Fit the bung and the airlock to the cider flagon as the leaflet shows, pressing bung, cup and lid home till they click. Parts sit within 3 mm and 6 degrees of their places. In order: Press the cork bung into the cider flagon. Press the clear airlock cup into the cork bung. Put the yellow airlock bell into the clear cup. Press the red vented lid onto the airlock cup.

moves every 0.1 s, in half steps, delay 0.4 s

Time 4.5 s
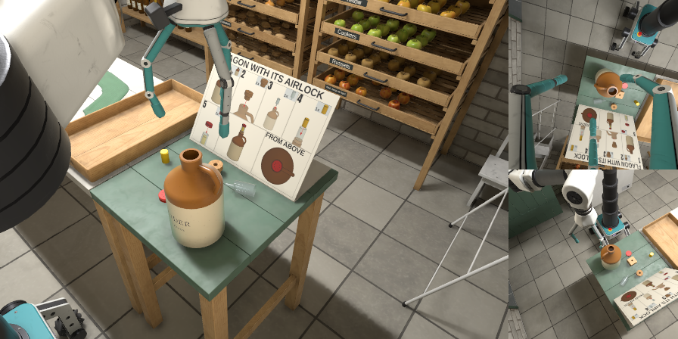C541 R480579377500600500445500584116t500437700i556532700m444532700e456528289

R485580628500522498500t500502500i497498500m503498500
R487584626502522498500t500511499i487492498m513492498
R486588620502522498500t500493501i508504501m492504501
R488594616502522498500t500495500
R487600610502522498500
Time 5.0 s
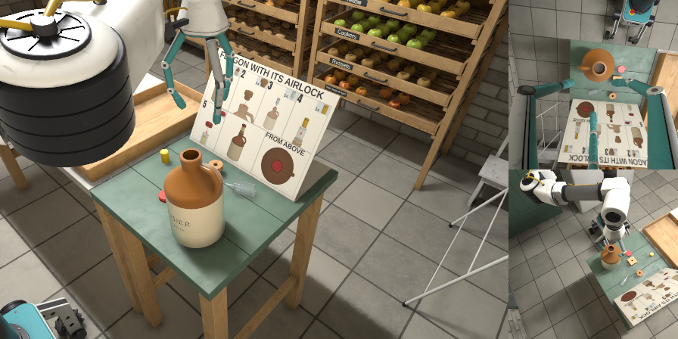C541 R478594404500600500459500591072t500456699i536521699m464521699e460535313

R489608606502522498500i503502500m497502500
R490614598502522498500
R491620587502524498500e456546595
R492628575502522498500
R492632563502522498500
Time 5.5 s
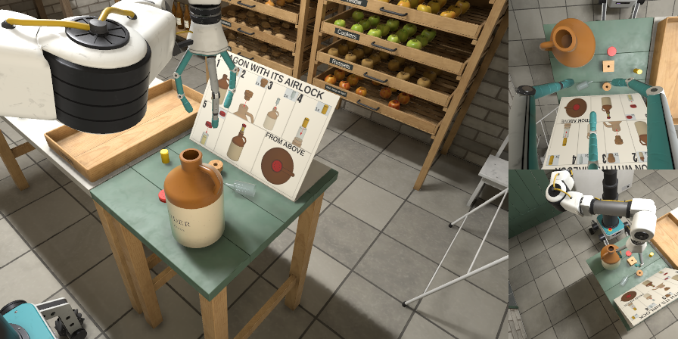C541 R476613428500600499473501596086t500450699i543524700m457524700e457544336

R495634547502522498500
R495630533502520498500
R496606519502516498500
R497578508502512498500
R496544502
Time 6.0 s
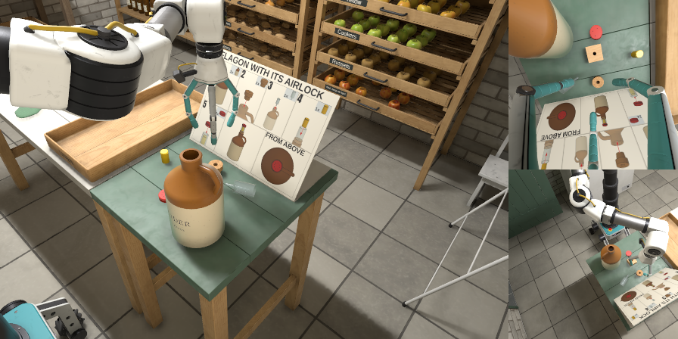C541 R475638444499600499489501599087t500450699i543525700m457525700e448553356

R498520500
hold
hold
hold
hold
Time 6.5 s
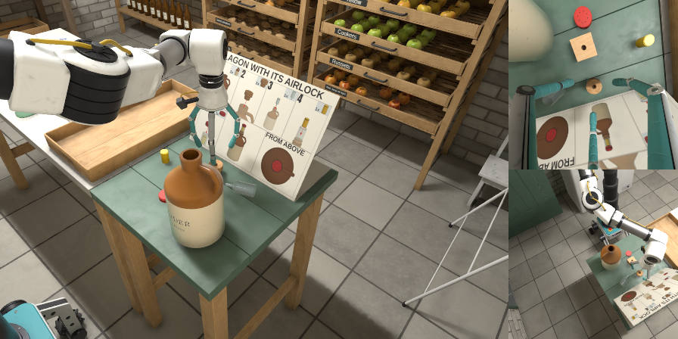C541 R475656448500600500498500600087t500450699i543525700m457525700e440562365

hold
hold
R494494499
R492494499
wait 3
R498516500t500501500i499500500m501500500
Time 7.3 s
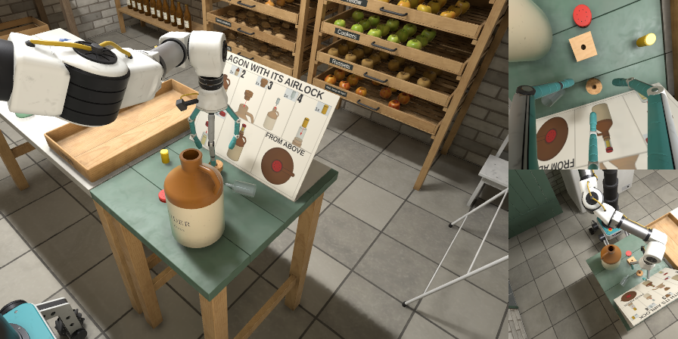C541 R475657448500600500498500600087t500450699i543525700m457525700e439562365

R498534502t500507500i494497500m506497500
R498554502t500512500i490494500m510494500
R498558504t500512500i490494500m510494500
R500552500t500512500i489494500m511494500
R498540500t500512500i489494500m511494500
R496524498t500512500i489494499m511494499
